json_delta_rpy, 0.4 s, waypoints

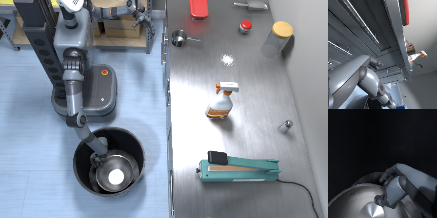R 140 -580 127, 27 -59 -76, -79 32 -53, 40, tips 17 18 123, 26 75 125, 6 75 124, -15 75 121. L 444 65 796, -17 -98 13, -93 20 30, 96, tips 17 13 122, 29 -106 123, 6 -107 125, -18 -107 121. Camera 453 -1134 2116, 7 45 -89, 100 -2 7

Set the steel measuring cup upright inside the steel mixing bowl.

{"right": {"position": {"x": 3.6, "y": -1.6, "z": 94.2}, "rotation": {"roll": 0.0, "pitch": 0.1, "yaw": 0.0}, "thumb": {"thumb_x": 0.0, "thumb_y": -0.4, "thumb_z": -0.1}, "index": {"index_x": 0.2, "index_y": -0.6, "index_z": 0.0}, "middle": {"middle_x": 0.0, "middle_y": -0.6, "middle_z": 0.2}, "ring": {"ring_x": -0.1, "ring_y": -0.5, "ring_z": 0.0}}, "left": {"position": {"x": 0.0, "y": 0.0, "z": 5.9}}}
